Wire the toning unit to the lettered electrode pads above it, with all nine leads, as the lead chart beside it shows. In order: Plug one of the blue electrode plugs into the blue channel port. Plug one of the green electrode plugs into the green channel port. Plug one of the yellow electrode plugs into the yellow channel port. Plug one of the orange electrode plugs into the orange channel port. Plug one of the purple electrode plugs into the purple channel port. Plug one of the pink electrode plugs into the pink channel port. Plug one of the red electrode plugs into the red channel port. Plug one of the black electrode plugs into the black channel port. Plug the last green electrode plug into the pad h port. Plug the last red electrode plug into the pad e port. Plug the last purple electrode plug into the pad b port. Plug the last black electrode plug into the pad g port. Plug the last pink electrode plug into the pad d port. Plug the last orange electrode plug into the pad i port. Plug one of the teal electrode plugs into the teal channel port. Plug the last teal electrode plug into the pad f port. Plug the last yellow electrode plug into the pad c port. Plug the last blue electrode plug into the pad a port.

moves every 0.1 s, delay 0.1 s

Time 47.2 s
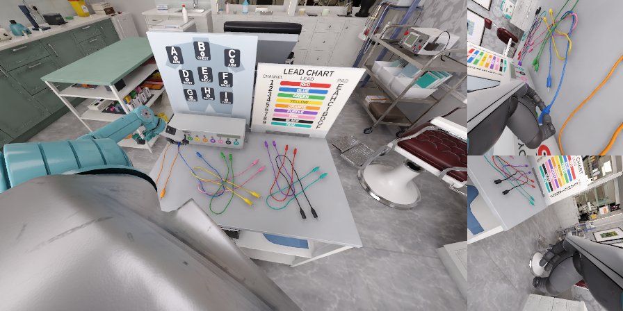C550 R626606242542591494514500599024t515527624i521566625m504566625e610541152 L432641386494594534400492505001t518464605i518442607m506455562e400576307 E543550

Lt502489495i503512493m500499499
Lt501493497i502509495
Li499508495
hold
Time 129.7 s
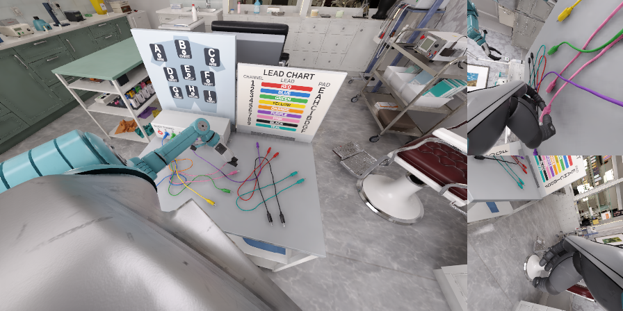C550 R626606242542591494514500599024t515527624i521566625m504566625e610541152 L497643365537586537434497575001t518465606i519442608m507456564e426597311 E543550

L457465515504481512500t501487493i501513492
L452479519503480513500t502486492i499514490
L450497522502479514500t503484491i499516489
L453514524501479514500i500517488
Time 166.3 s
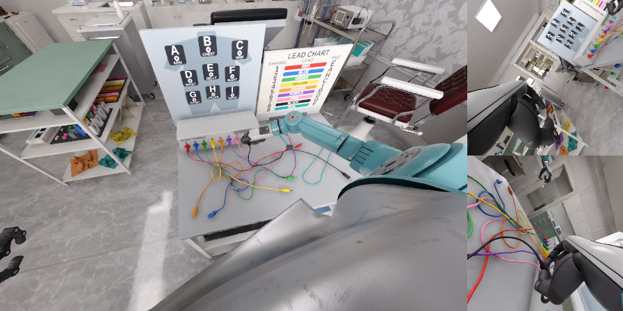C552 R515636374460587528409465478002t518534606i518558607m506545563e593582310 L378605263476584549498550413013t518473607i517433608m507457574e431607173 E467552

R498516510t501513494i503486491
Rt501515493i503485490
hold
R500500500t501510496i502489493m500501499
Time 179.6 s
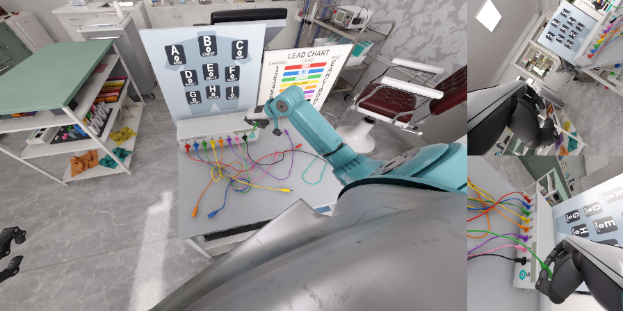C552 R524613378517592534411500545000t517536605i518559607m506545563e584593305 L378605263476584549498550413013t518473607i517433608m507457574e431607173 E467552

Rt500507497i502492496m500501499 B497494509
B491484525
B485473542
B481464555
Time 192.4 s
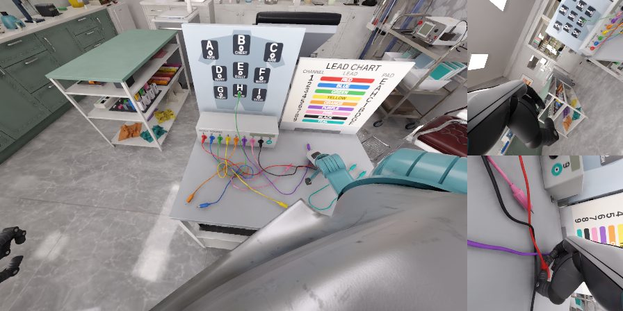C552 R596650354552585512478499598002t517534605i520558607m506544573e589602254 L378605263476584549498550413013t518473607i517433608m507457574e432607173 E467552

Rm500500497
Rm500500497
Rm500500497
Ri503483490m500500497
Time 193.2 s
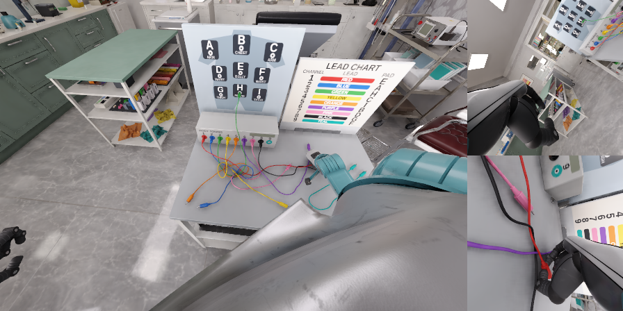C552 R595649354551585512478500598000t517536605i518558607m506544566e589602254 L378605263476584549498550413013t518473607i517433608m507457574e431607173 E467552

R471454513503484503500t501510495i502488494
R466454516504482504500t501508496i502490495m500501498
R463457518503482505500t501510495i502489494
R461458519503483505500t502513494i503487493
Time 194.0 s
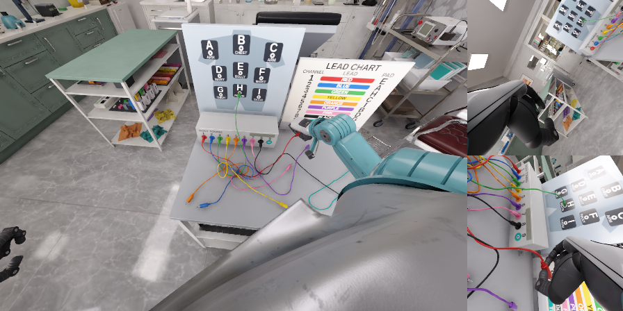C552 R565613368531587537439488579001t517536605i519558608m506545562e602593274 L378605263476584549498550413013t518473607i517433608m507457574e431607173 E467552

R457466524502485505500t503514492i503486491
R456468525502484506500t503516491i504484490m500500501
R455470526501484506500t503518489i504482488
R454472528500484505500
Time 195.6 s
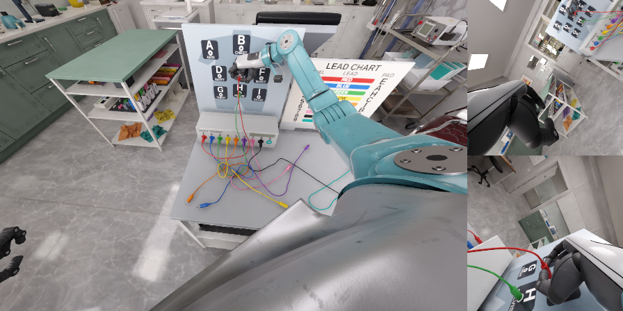C552 R505579410471588538406466508001t517536605i519558608m506545563e568569332 L378605263476584549498550413013t518473607i517433608m507457574e431607173 E467552

Rt501507497m500501499
hold
Ri502492495m500500501
hold
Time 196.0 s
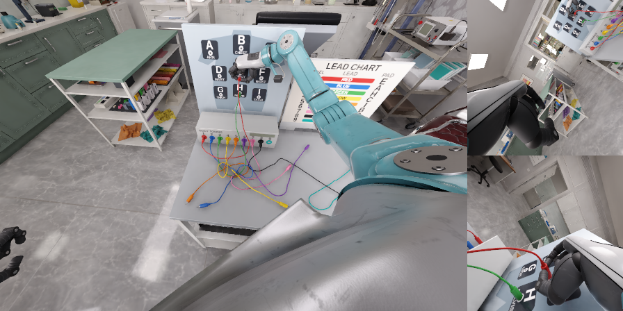C552 R505579410471588538406466508002t517535606i518558608m506546562e568569332 L378605263476584549498550413013t518473607i517433608m507457574e432607173 E467552

hold
R501498503
R501496506
R501496505
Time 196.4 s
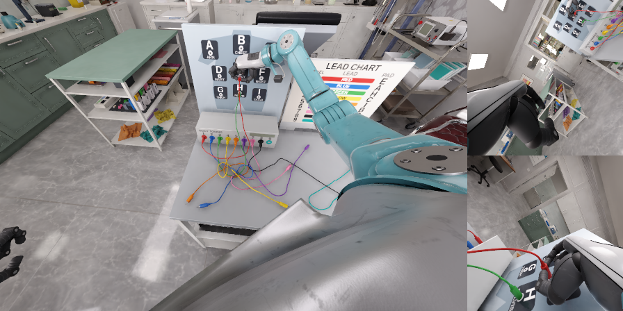C552 R505579410471588538406466508002t517535606i519558608m506546562e568569332 L378605263476584549498550413013t518473607i517433608m507457574e431607173 E467552

hold
hold
R501500502
R503499504
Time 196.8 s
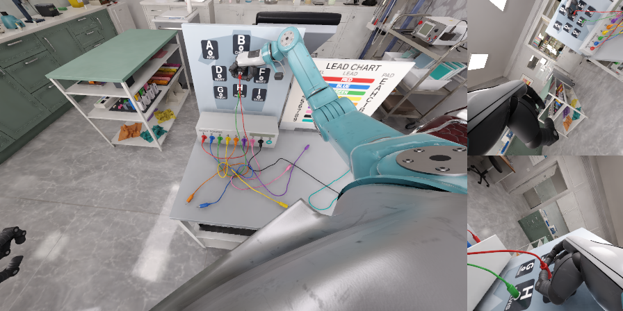C552 R505578411471588538406466508002t517535606i519558608m506546562e567568333 L378605263476584549498550413013t518473607i517433608m507457574e431607173 E467552

R502499504
R501499504
R499501504501501500500
hold
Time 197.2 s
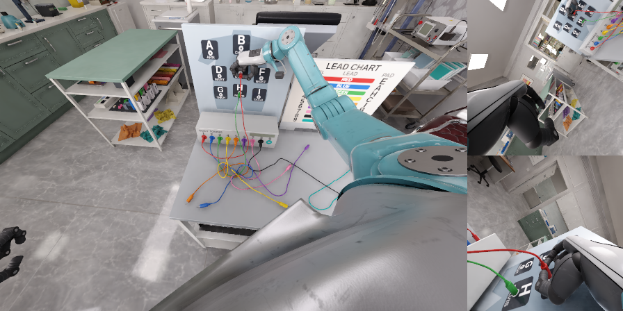C552 R506578413471588538406466508002t517535606i519558608m506546562e566567333 L378605263476584549498550413013t518473607i517433608m507457574e431607173 E467552

R499501501
R498501501501500500500
R498501502501501500500
R499501502501501500500
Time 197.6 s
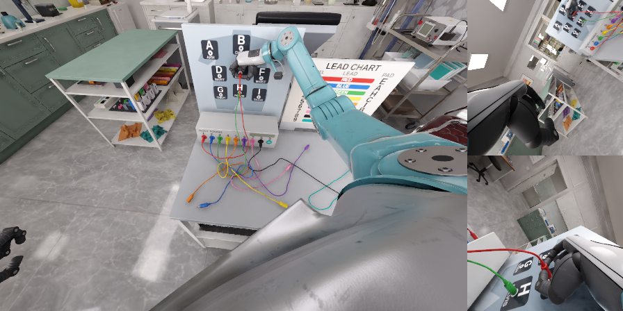C552 R505578414472587540406466508002t517535606i519558607m506546562e565567333 L378605263476584549498550413013t518473607i517433608m507457574e431607173 E467552

R500501502503501500500t501511495i501490495m500499500
R501501503505502500500t502513494i502489494
R502501504505503500500t502514493i502487493
R502502505505503499500t502516492i502485491
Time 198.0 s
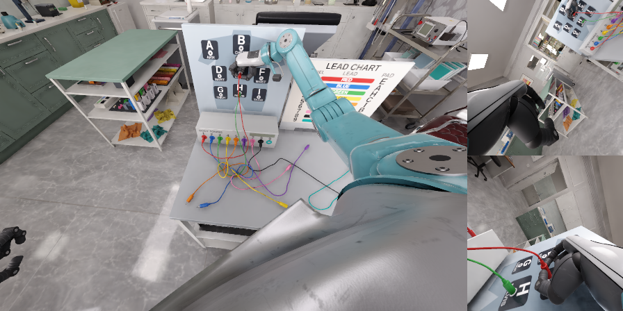C552 R505578414473585544407466509001t518535605i519558608m506545562e566569333 L378605263476584549498550413013t518473607i517433608m507457574e432607173 E467552

R501501504504502499500t501517490i500483489
Rt502518490
hold
hold
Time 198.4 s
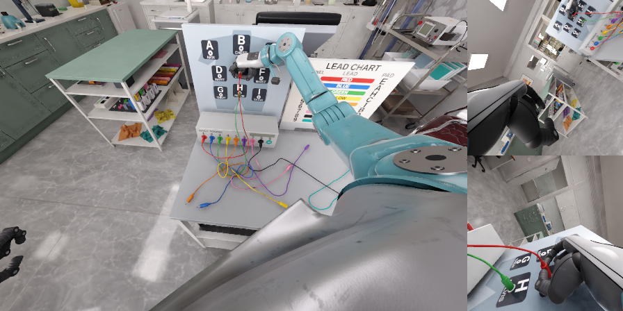C552 R506579415475583549406466510001t518536605i520558608m506545562e568570331 L378605263476584549498550413013t518473607i517433608m507457574e432607173 E467552

R503500505
R504500508
R504500509
R504500510
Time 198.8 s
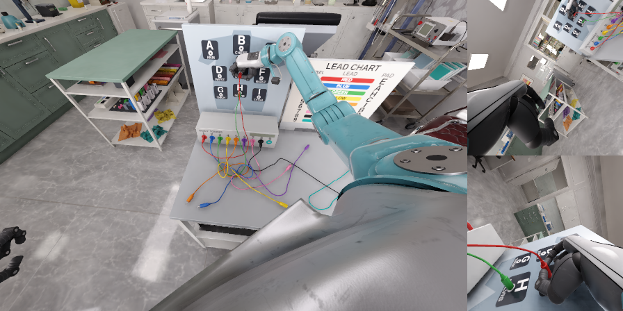C552 R506579416474583549406466509001t518536605i519558608m506545562e567570332 L378605263476584549498550414013t518473607i517433608m507457574e432607173 E467552

R505500512
R505501511
hold
R505500509
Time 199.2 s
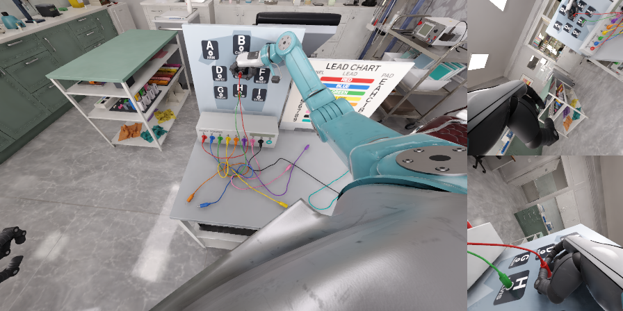C552 R506579418474583549406466509000t519536605i519558608m506545562e566568333 L378605263476584549498550414013t518473607i517433608m507457574e432607174 E467552

hold
hold
R503500504t500513494i502486492
R501500499t500505498i501495498
R501500498t500499500i501500500
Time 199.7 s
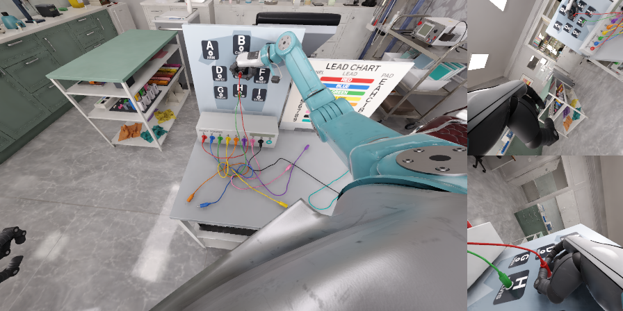C552 R506579418475583549406466509001t519536605i519558608m506545562e566569333 L378605263476584549498550414013t518473607i517433608m507457574e432607173 E467552

Rt501499500i501501500
R500500500t501498500i500501499
R500498499t501497501i500501499
R502493496t500494500i499506499m500500502
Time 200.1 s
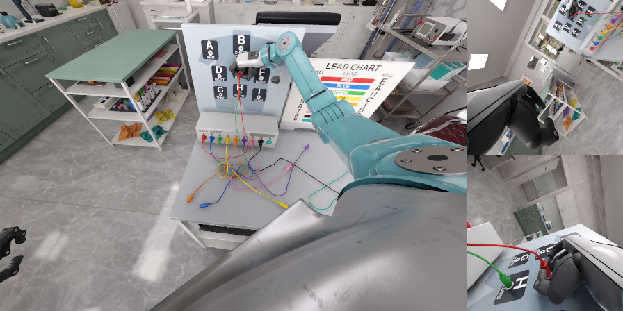C552 R506579417475583549407466510003t519534605i520560608m506545562e567569332 L378605263476584549498550413013t518473607i517433608m507457574e432607173 E467552

R506486491t499492501i499507500m500499506
R513483482t498496501i498505500m500498507
R521485475500501500500m500499507
R533496472500507497500i499500500m500500506
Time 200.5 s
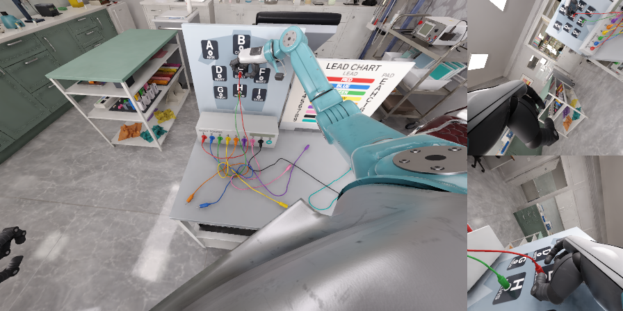C552 R509574413475583549406466510013t519527606i518567608m506544567e571569331 L378605263476584549498550413013t518473607i517433608m507457574e432607173 E467552

R543508470499512494500
R548517472499512493500m500500503
R549523475499511493500
R548529479499511494500e536505463
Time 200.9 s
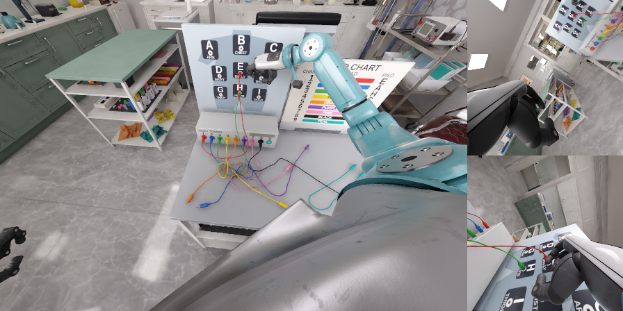C552 R526576401488585552407473523013t518527607i518567608m506543573e592571319 L378605263476584549498550414013t518473607i517433608m507457574e431607173 E467552

R547532481499510494500e525514463
R548534483499510494500
R548536484499510494500
R547537485498510495500
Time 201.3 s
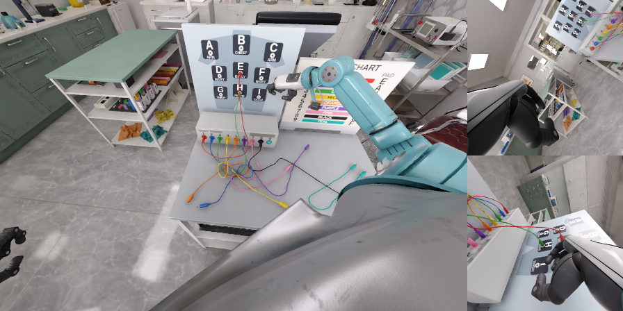C552 R547589392503585552409481537012t518527607i518567608m506543574e604576303 L378605263476584549498550414013t518473607i517433608m507457574e432607173 E467552

R546539486498510495500
R545541487498510494500
R544542487498510494500
R543543488498510494500
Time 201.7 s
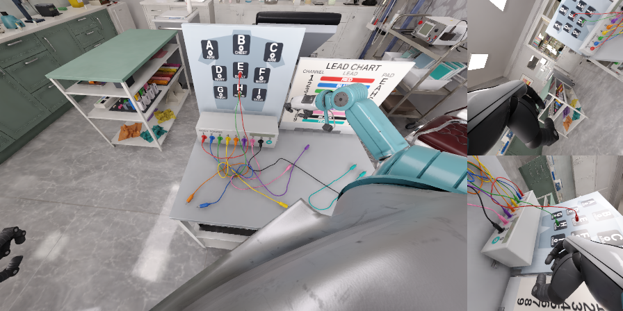C552 R567605386517586549414488550012t518527607i518567608m506543574e607583288 L378605263476584549498550413013t518473607i517433608m507457574e431607173 E467552

R540544489497511494500
R536545491497511494500
R531544492498509495500
R522540494498506497500
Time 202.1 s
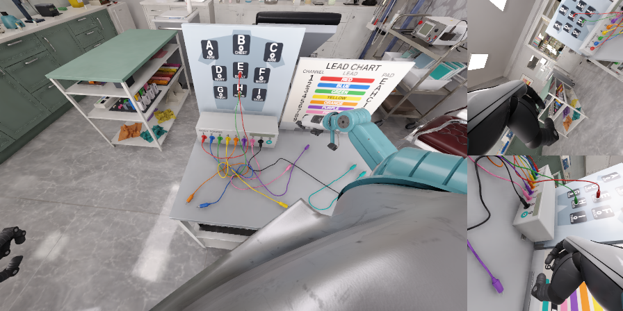C552 R585624381531585542423497563012t518527607i518567608m506543574e606588278 L378605263476584549498550413013t518473607i517433608m507457574e431607173 E467552

R513533496
R506519498
hold
R500500500
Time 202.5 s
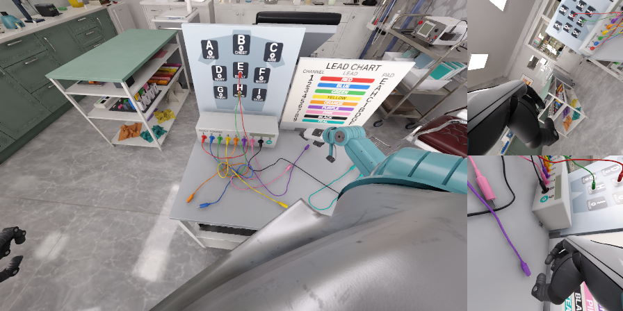C552 R592638379535585539426500567012t518527607i518567608m506543574e604591275 L378605263476584549498550413013t518473607i517433608m507457574e431607173 E467552

hold
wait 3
R499499501
hold
R500500500
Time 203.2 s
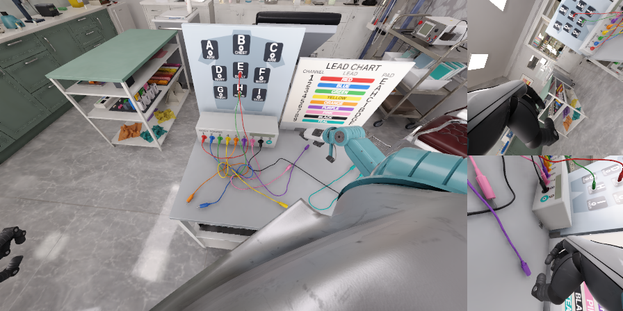C552 R592637379535585539426500567012t518527607i518567608m506543574e604591275 L378605263476584549498550413013t518473607i517433608m507457574e431607173 E467552

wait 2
R499514501500501500500
R499526502501502499500
R500528502e488511502
R500524501500500500500e490508502
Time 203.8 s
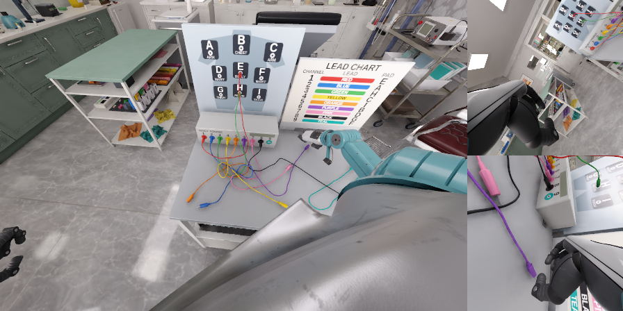C552 R592643379536585539427500568012t518527607i518567608m506543574e602593276 L378605263476584549498550413013t518473607i517433608m507457574e431607173 E467552

R500517500e494504502
R500511499e497502501
R500505500e499501500
hold
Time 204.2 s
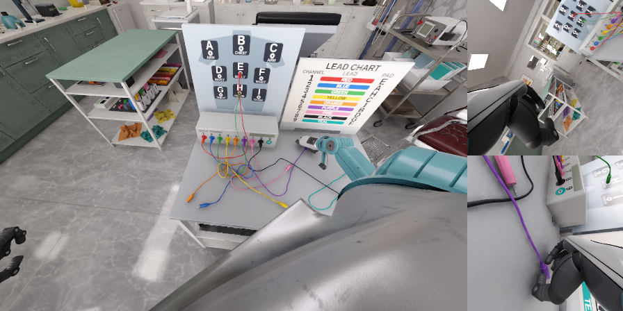C552 R592650380536585539427500568012t517528606i518567607m506543574e599595277 L378605263476584549498550413013t518473607i517433608m507457574e432607173 E467552

R500504499
hold
Rt500502501i500498501
Rt500505501i500496501
hold
Ri501495500
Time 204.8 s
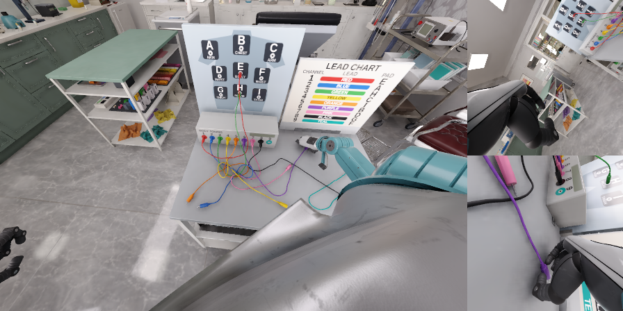C552 R592650380536585539427499568010t517529606i517565608m506543574e599595277 L378605263476584549498550413013t518473607i517433608m507457574e432607173 E467552

Rt501502500i501495500
hold
Rt501502500i500496501
Rt501502500i500496501
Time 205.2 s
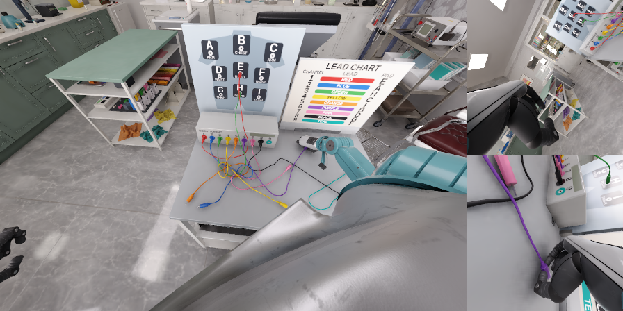C552 R592650380536585539427499568004t517533606i518560607m506543574e599595277 L378605263476584549498550413013t518473607i517433608m507457574e432607173 E467552

Rt501501499i500498499
Rt502508495i502492495m500500498
Rt502515491i503486491m500500497
Rt502517491i503484491m500500497
Rt502518490i503483490m500500497
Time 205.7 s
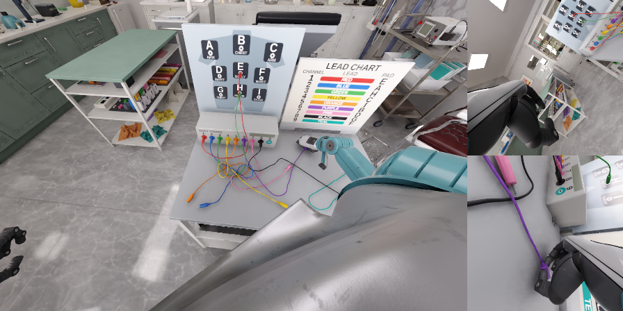C552 R592650380536585539427499568002t517534605i519559606m507543572e599595277 L378605263476584549498550413013t518473607i517433608m507457574e432607173 E467552

Rm500500497
Ri503482490m500500497
Rm500500497
hold
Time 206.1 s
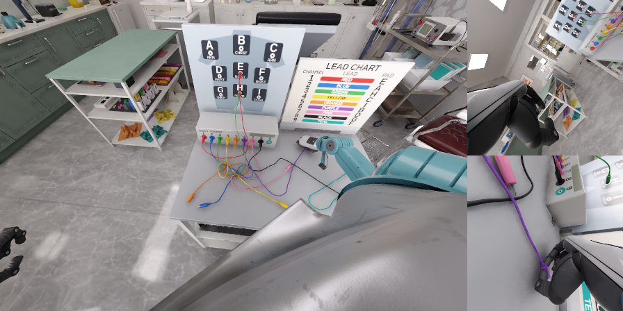C552 R592650380536585539427499568001t517534606i519559607m507543569e599595277 L378605263476584549498550413013t518473607i517433608m507457574e432607173 E467552

R500502499m500500497
R495489500
R487472502500498501500m500500497
R478457505501494503500t502516491i503484490m500501498
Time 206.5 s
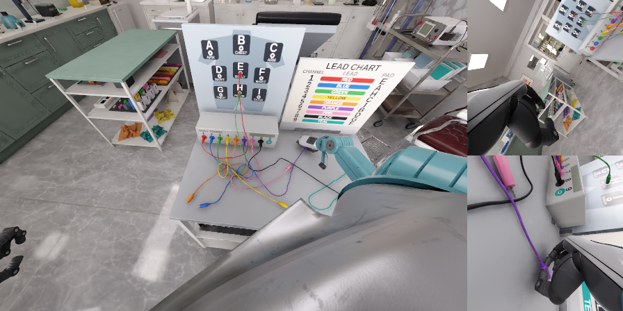C552 R591649380536585539427500568001t517535606i519558608m507543565e599595276 L378605263476584549498550413013t518473607i517433608m507457574e431607173 E467552

R470453506501491505500t502512493i503488492m500501498
R465452507501490506500t502511494i502489493
R463453509501490506500t502513493i503487492m500501499
R461454510501491505500t502515492i503485490
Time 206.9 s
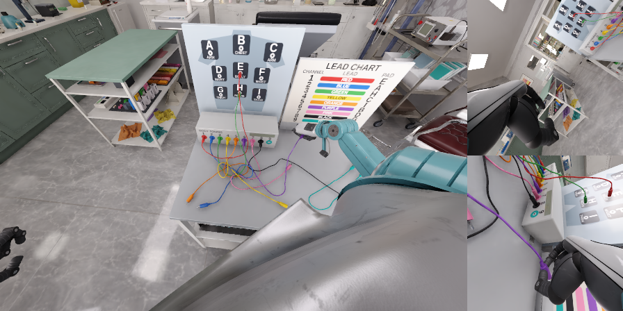C552 R578629382526586544420494560001t518535606i518558608m507544563e603590280 L378605263476584549498550413013t518473607i517433608m507457574e431607173 E467552

R460455509500492505500i503486491e499491526
R459455510500492505500t501510495i502490493m500501499e497490529
R459456511500491505500t501507497i501492495e496486532
R459456511500491505500
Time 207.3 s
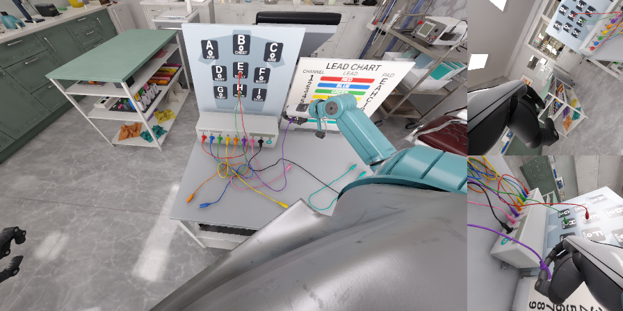C552 R561609387514587547414488549002t518535606i519558608m507545562e603586291 L378605263476584549498550413013t518473607i517433608m507457574e431607173 E467552

R459457511500492505500
R458458512500492505500m500499501
R458458513499492505500t501509496i502491494
R458458514499491506500t501511495i502489493
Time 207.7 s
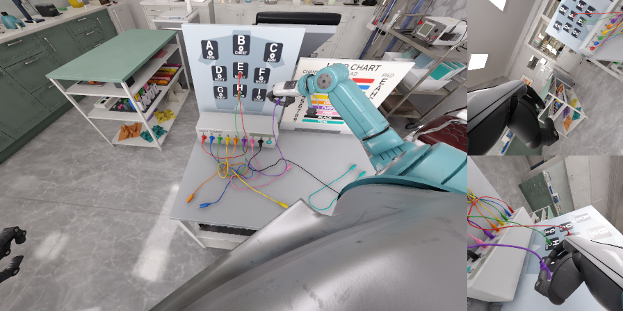C552 R542591391502588548409482538002t518534606i519558608m507546562e600577306 L378605263476584549498550413013t518473607i517433608m507457574e432607173 E467552

R458459514500491506500t501512494i502488492e472486536
R457459516500490506500t501514493i503486491e464489535
R457460517499490506500e458487534
R460461519499489507500t502510496i499490493e455484532
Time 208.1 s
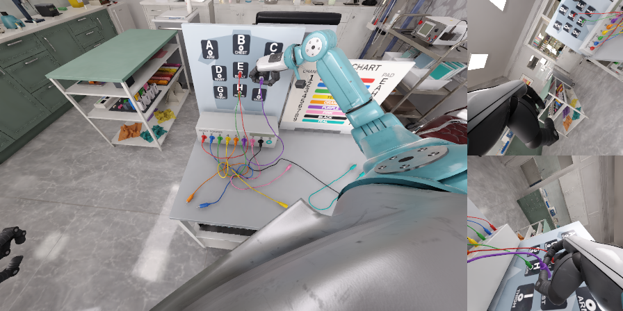C552 R523573398489588546407475526001t517535605i522557608m507545563e589570322 L378605263476584549498550413013t518473607i517433608m507457574e431607173 E467552

R463465520499488507500t503512495i501487492
R471472522499490505500t504514493i502486490
R480481522500493504500t503515492i502484489
R490490514t503517490i504483487
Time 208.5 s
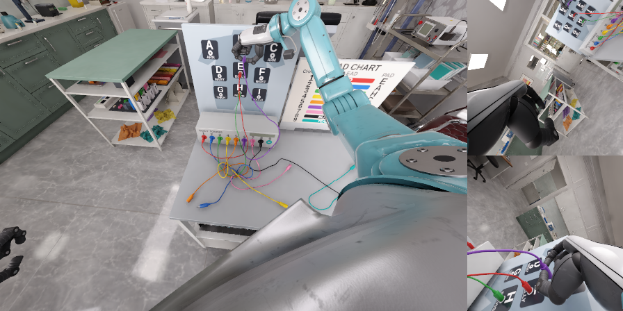C552 R507558406475588540406468511001t517535606i519558608m507545563e570562334 L378605263476584549498550413013t518473607i517433608m507457574e432607173 E467552

hold
R500500500500500500500t502516492i503484489
Rt502512495i503488492m500501499
Rt501507497i502491494
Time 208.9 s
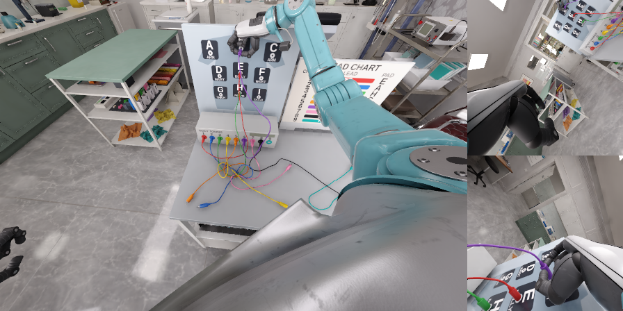C552 R504556410472587539406466508001t517535605i518558607m507545563e565558336 L378605263476584549498550413013t518473607i517433608m507457574e431607173 E467552

R501500501i502492495
R503499503
R504499505t502507498m500499501
R503499505
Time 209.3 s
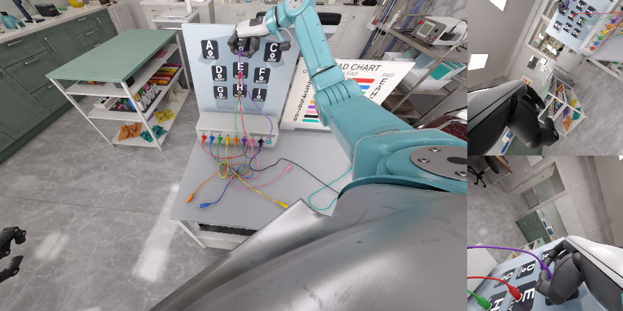C552 R505556410472587539406466508002t517535606i519558608m507546562e565558337 L378605263476584549498550413013t518473607i517433608m507457574e431607173 E467552

R502500505
R501500505
R500500504
R499500503
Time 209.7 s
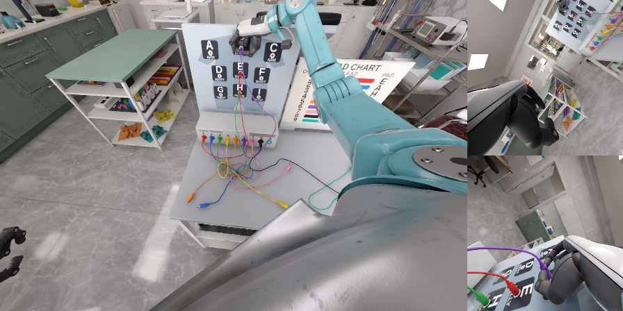C552 R506556412472588539406466508002t518534606i519558607m507545563e564556337 L378605263476584549498550413013t518473607i517433608m507457574e431607173 E467552

R499500502
R499501502t500509496i501491494
R498502502t500511495i501489493
Rt500513494i502488492
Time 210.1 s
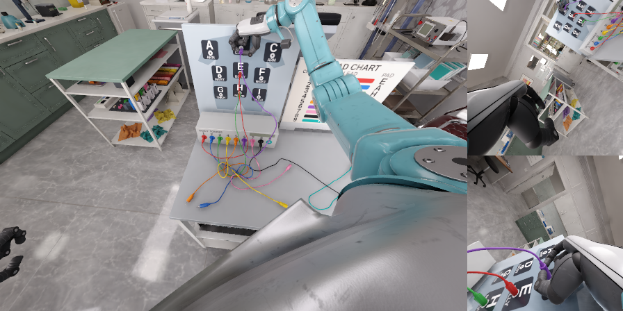C552 R505556413472587539406466508002t518534606i519557607m507545563e563556338 L378605263476584549498550413013t518473607i517433608m507457574e431607173 E467552

R499501503501501500500t501515493i503486491
R501501504501502500500t501516491i504485489
R502501504501503500500t500518490i503483488
R502501505502503500500
